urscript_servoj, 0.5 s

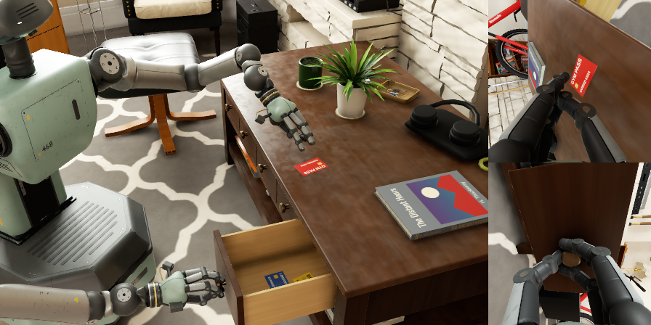R joints 62 44 -112 96 36 -5 66, 628 -49 62, 71 70 -13, 9 10 99, 15, tips 0 -17 144, 23 -6 141, 0 16 146, -23 -12 139. L joints 33 59 -6 103 -69 -19 82, 662 386 244, 75 -25 -61, -58 18 -80, 0, tips 0 -23 137, 23 -9 155, 0 -31 157, -23 -9 155. Torso joints 201. Camera 1118 -748 1055, -40 70 -59, 88 48 -3
servoj([1.0741, 0.7707, -1.9631, 1.6754, 0.6240, -0.0884, 1.1492]) # right
rq_move(224) # right
set_thumb([0.000, -0.017, 0.144]) # right
set_index([0.023, -0.006, 0.141]) # right
set_middle([0.000, 0.016, 0.146]) # right
set_ring([-0.023, -0.012, 0.139]) # right
servoj([0.5736, 1.0370, -0.1116, 1.7975, -1.1993, -0.3402, 1.4294]) # left
rq_move(255) # left
set_thumb([0.000, -0.023, 0.137]) # left
set_index([0.023, -0.009, 0.155]) # left
set_middle([0.000, -0.031, 0.157]) # left
set_ring([-0.023, -0.009, 0.155]) # left
set_torso([0.201])

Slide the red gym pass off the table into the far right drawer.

servoj([1.0764, 0.8043, -1.9703, 1.7133, 0.6221, -0.0892, 1.1396]) # right
rq_move(254) # right
set_thumb([0.000, -0.003, 0.138]) # right
set_index([0.023, -0.004, 0.142]) # right
set_middle([0.000, 0.003, 0.141]) # right
servoj([0.5860, 1.0251, -0.1299, 1.7776, -1.1936, -0.3522, 1.4094]) # left
set_thumb([0.000, -0.031, 0.131]) # left
set_index([0.023, -0.010, 0.155]) # left
set_middle([0.000, -0.018, 0.156]) # left
set_ring([-0.023, -0.010, 0.155]) # left
